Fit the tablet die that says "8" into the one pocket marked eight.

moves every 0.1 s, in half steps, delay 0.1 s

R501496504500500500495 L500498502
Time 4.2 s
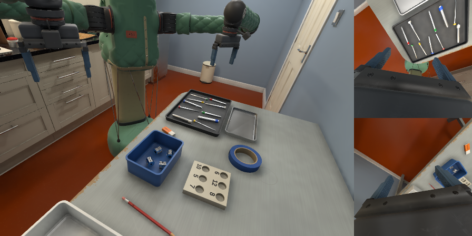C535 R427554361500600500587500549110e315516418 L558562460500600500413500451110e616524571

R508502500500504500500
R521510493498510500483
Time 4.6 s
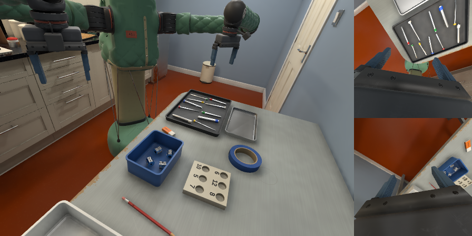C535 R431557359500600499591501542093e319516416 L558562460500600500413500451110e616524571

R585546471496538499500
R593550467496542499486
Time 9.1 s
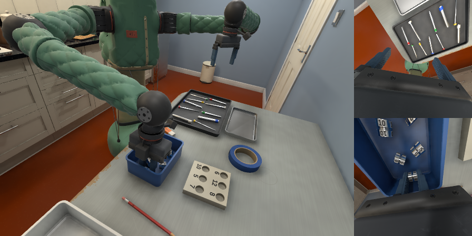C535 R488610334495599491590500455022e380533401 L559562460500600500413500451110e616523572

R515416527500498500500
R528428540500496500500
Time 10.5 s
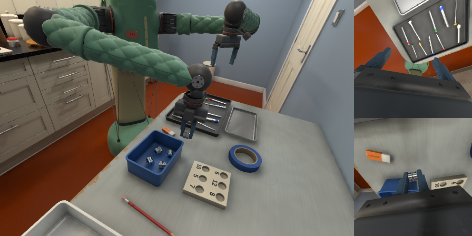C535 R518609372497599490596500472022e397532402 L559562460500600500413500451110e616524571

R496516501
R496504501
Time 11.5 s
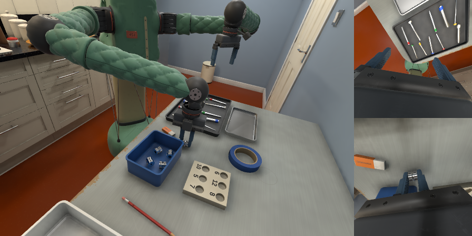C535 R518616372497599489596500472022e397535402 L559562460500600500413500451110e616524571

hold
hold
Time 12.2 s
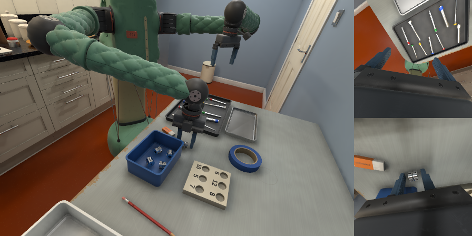C535 R518617372497599489596500472040e397535402 L559562460500600500413500451110e616524571

R499466502495538512500
R502462501492552516500
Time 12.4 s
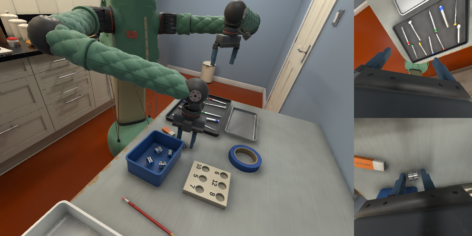C535 R518615372494599489593501464040e400533403 L559562460500600500413500451110e616524571

R504472499490558517500
R506482499490560517500
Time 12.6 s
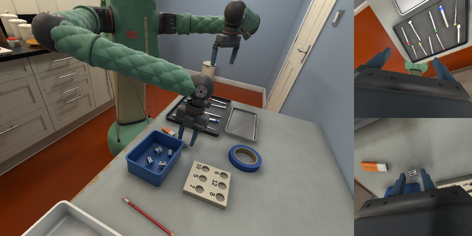C535 R519612372485598488584506447040e406531404 L559562460500600500413500451110e616524571

R505492497490560519500
R505498497490560519500
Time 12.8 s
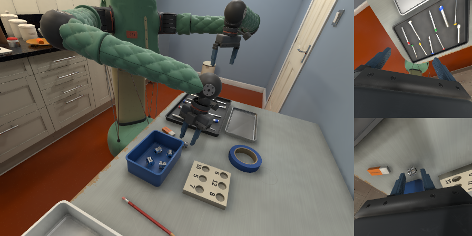C535 R520610371477597488570508429040e412530406 L559562460500600500413500451110e616524571

R505498497488562519500
R506498499488562519500
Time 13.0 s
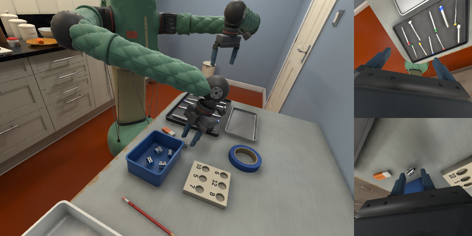C535 R520611371468594491552510415040e419531408 L559562460500600500413500451110e616524571

R506500499490562519500
R506502499490558517500
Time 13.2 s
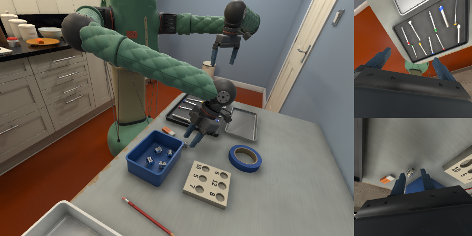C535 R522611370460591496531509405040e425533410 L559562460500600500413500451110e616524571

R505500497490560517500
R505498497490558517500
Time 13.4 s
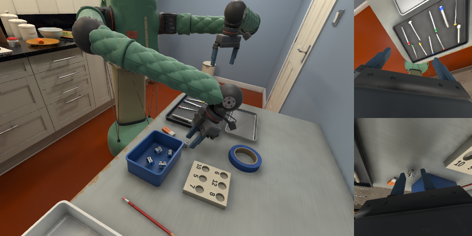C535 R522611370455589501515508401040e428534411 L559562460500600500413500451110e616524571

R504498499492552516500
R502500501493538512500
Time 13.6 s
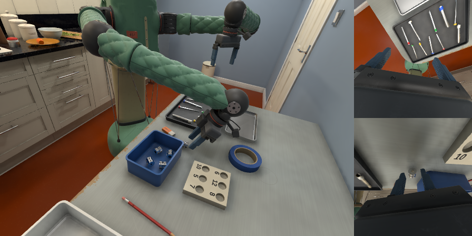C535 R523611369450586509488504401040e437538415 L559562460500600500413500451110e616524571

R500498502494524508500
R496496501497512503500
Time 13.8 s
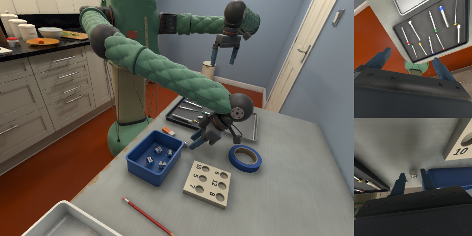C535 R524612369448584514476501403040e439539416 L559562460500600500413500451110e616524571

hold
R496498501500500500500
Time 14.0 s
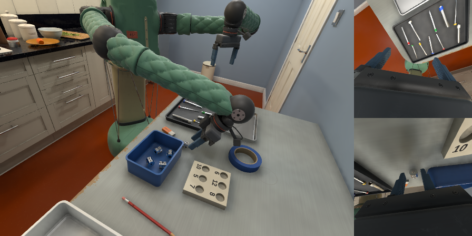C535 R524612369447584515473500404040e440539416 L559562460500600500413500451110e616524571

hold
hold
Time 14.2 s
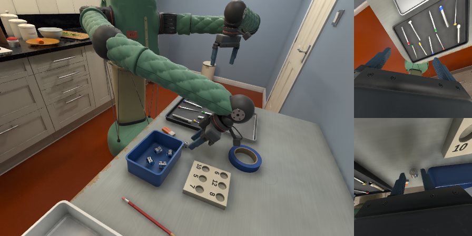C535 R524612369447584515473500404040e440539416 L559562460500600500413500451110e616524571

R490508502
R483518504
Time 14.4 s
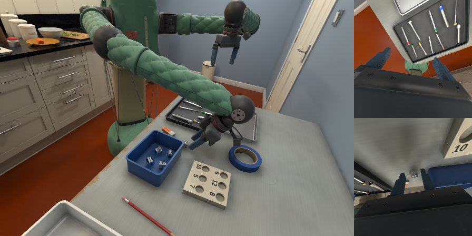C535 R524612369447584515473500404040e439539416 L559562460500600500413500451110e616524571

R481520505
R485514506
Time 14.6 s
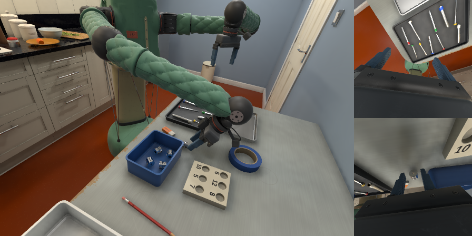C535 R522614370447584515473500404040e438540415 L559562460500600500413500451110e616524571

R491508504
hold
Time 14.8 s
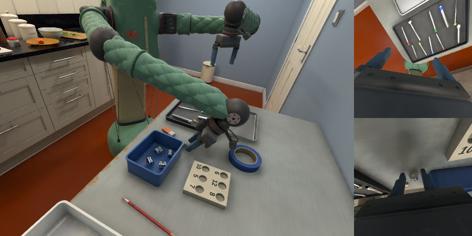C535 R521616370447584515473500404040e437541415 L559562460500600500413500451110e616524571

hold
R496496501500500500460
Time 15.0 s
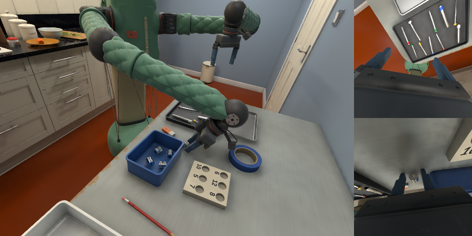C535 R521616370447584515473500404040e437541415 L559562460500600500413500451110e616524571

hold
hold
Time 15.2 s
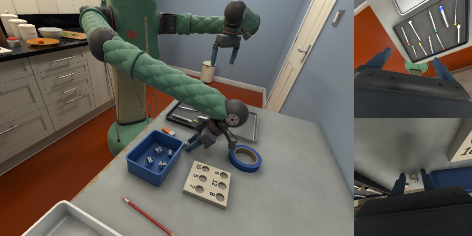C535 R521616370447584515473500404034e437541415 L559562460500600500413500451110e616524571

hold
hold
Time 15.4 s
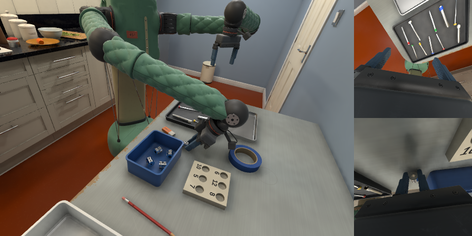C535 R521616370447584515473500404023e437541415 L559562460500600500413500451110e616524571

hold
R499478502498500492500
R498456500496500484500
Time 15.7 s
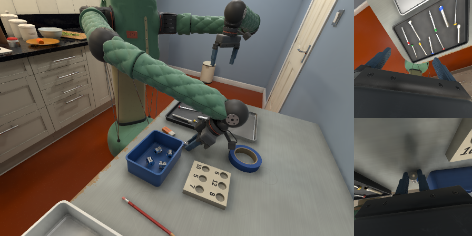C535 R521615370448584515473500404023e435540414 L559562460500600500413500451110e616524571

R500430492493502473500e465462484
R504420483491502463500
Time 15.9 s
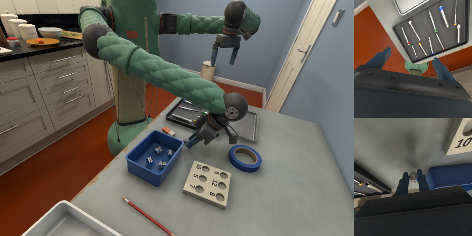C535 R521609370456589513473500404024e429535411 L559562460500600500413500451110e616524571

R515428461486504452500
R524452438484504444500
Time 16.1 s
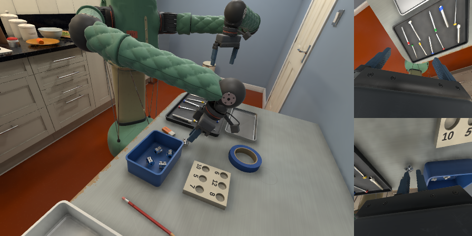C535 R522602367467594510472500404007e425531410 L559562460500600500413500451110e616523571

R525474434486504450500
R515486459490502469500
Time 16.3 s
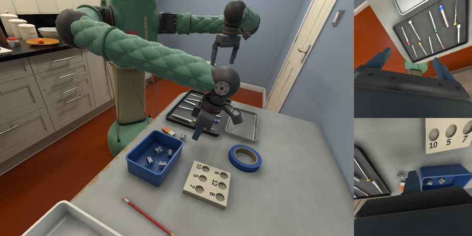C535 R526598359490599503471500404000e414529406 L559562460500600500413500451110e616524571

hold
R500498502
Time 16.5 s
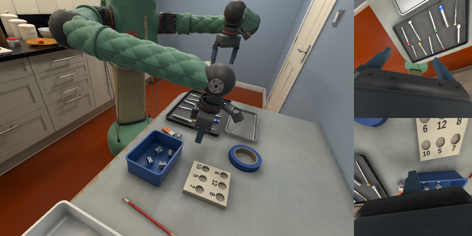C535 R527598357494600502470500404000e413529406 L559562460500600500413500451110e616524571

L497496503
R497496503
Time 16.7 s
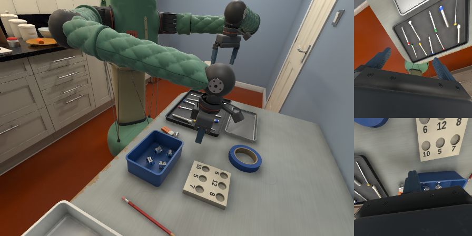C535 R527598357494600502470500405000e413529406 L559562460500600500413500452110e616524571

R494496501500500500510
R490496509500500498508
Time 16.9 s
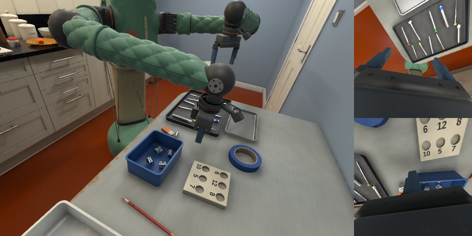C535 R527598357494600502470500405000e412529406 L559562460500600500413500451110e616524571

R483494523500498498518
R469490541500498498500
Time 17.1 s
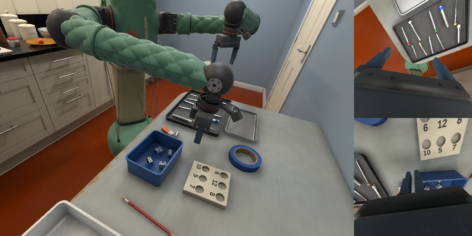C535 R526598359494600501470500404010e412529406 L559562460500600500413500451110e616524571

R459486558499498496523 L496496501
R451490568499496494500
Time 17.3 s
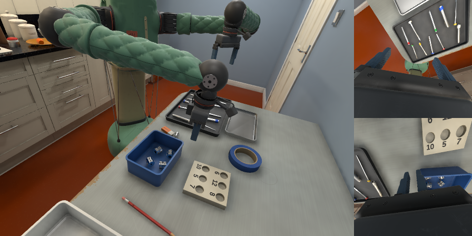C535 R521597365495600501471499404030e403528404 L559562460500600500413500451110e616524571

R448498575501496494506
R451516568501496496500
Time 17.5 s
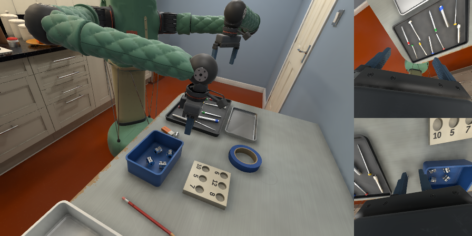C535 R518596371497600500473499404036e398527403 L559562460500600500413500451110e616524571

R460534557501498496500
R471542540
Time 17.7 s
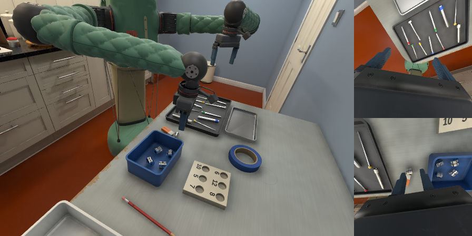C535 R512600379499600500474500403036e388529402 L559562460500600500413500451110e616524571

R485536522
R492522510
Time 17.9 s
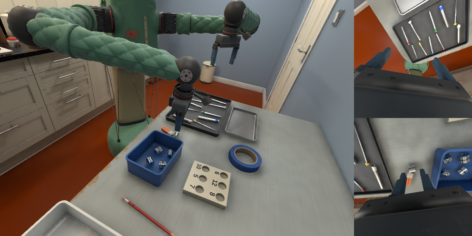C535 R511604381500600500474500403036e386531401 L559562460500600500413500451110e616524571

R495510505
hold
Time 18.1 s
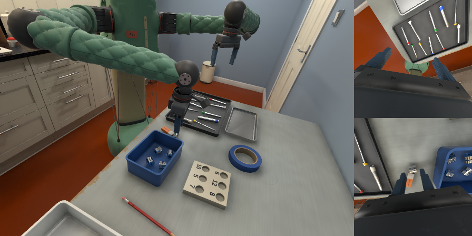C535 R510605382500600500474500403036e386531401 L559562460500600500413500452110e616524571

hold
R498498500
R498512500500498500500
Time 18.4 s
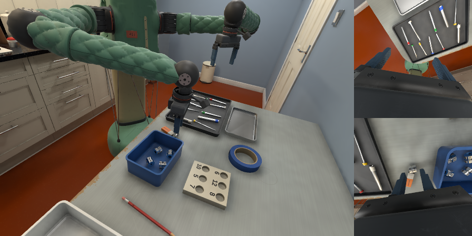C535 R510605382500600500474500403036e386532401 L559562460500600500413500452110e616524571

R499528502
R499540502e515526501
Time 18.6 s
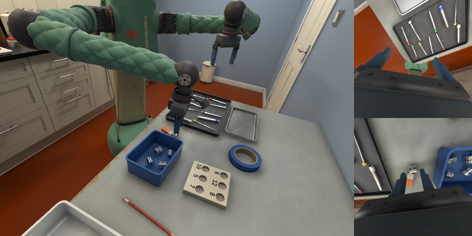C535 R510607382499600500475500403036e386533401 L559562460500600500413500451110e616524571

R499542502e516524500 Le497504488
R497534503
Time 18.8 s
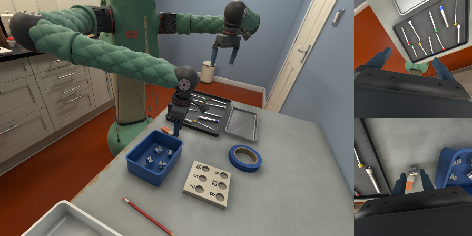C535 R510612382499600501475500403036e387534401 L559562460500600500413500451110e616523571

R497526503
R500504500500498498500
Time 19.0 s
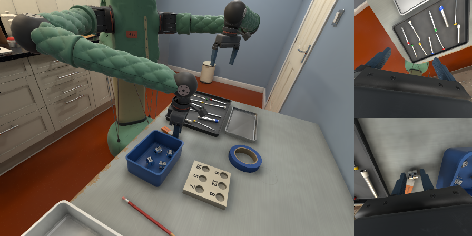C535 R510616382499600501475500403036e387536401 L559562460500600500413500451110e616524571

R498502500
hold
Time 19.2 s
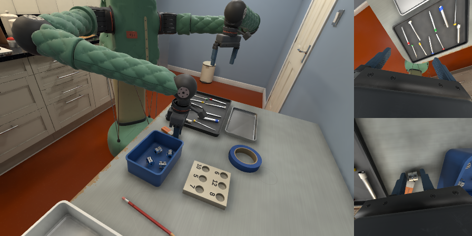C535 R510617382500600500476500403036e387536401 L559562460500600500413500451110e616524571

R496498501500502500464
hold
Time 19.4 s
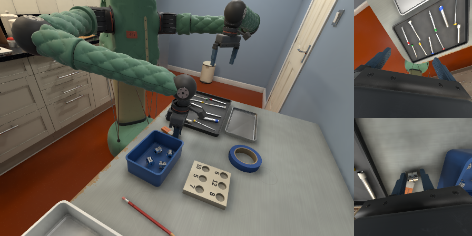C535 R510617382500600500476500403036e387536401 L559562460500600500413500451110e616524571

R498496500500500500500
R498496500
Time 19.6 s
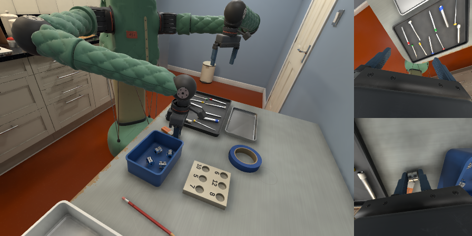C535 R510617382500600500475500403022e387536401 L559562460500600500413500451110e616524571

hold
hold
R503484495500506500500
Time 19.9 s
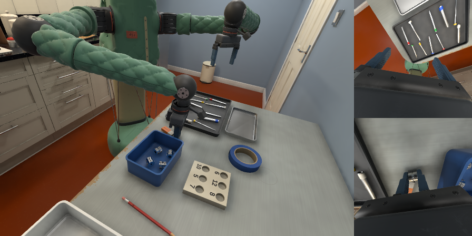C535 R510617382500600500475500403022e387536401 L559562460500600500413500451110e616524571

R508472490500512500500
R512476481500522500500
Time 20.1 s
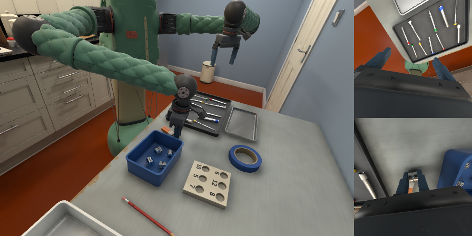C535 R511614381500600501471500404022e388535401 L559562460500600500413500451110e616524571

R510492475500530500500
R508500473500534500500
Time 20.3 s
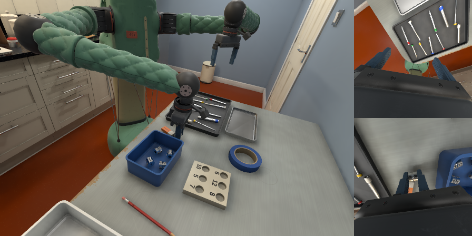C535 R513614378500600501461501408022e390535401 L559562460500600500413500451110e616524571

R505498478498530500500
R503496487498518499500
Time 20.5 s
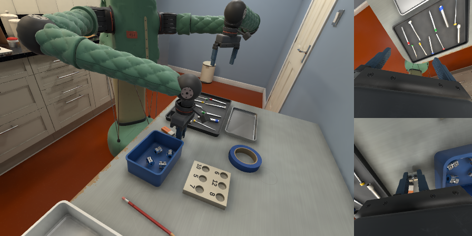C535 R514614376499600501451500413022e391536402 L559562460500600500413500451110e616524571

hold
R498498500500500500500
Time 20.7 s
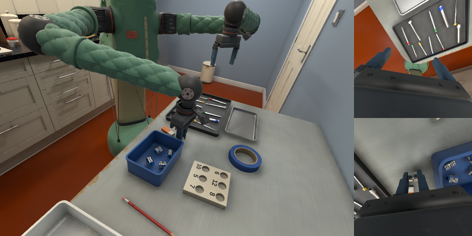C535 R514614375500600500449500414022e391536402 L559562460500600500413500451110e616524571

hold
hold
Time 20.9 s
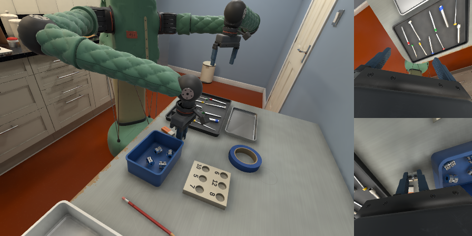C535 R514614375500600500449500414022e392536402 L559562460500600500413500451110e616524571

R498504500
R496510501
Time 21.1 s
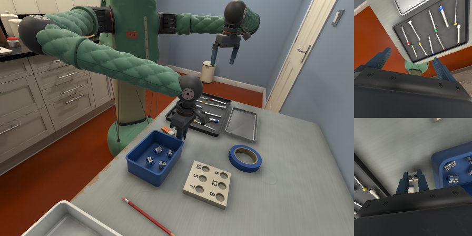C535 R514614375500600500449500414022e392536402 L559562460500600500413500451110e616524571

R496512501
R498508500500500500518
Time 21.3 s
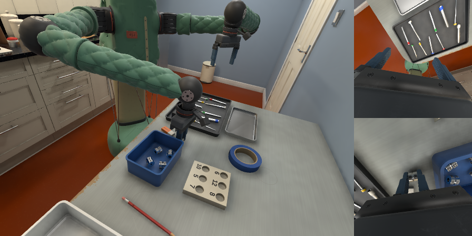C535 R514616375500600500449500414022e392537402 L559562460500600500413500451110e616524571

R499504502
hold
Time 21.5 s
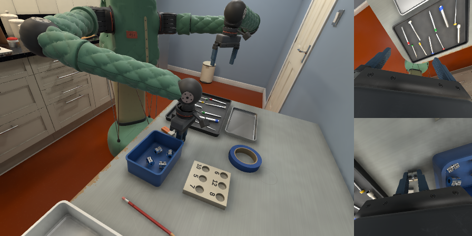C535 R514617375499600500449500414034e392537402 L559562460500600500413500451110e616524571

hold
hold
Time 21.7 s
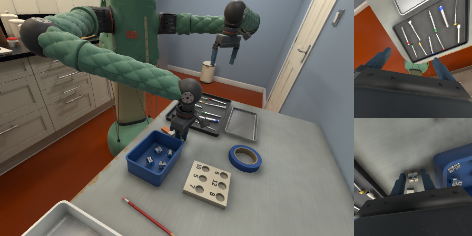C535 R514617375499600500449500414040e392537402 L559562460500600500413500451110e616524571

hold
hold
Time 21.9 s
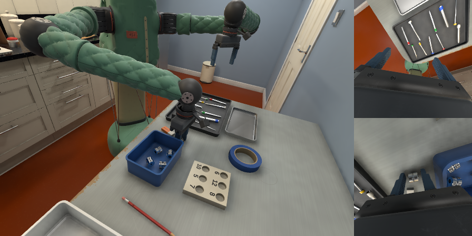C535 R514617375499600500449500414040e392537402 L559562460500600500413500451110e616524571

R498480500498482507500
R498464500495462514500
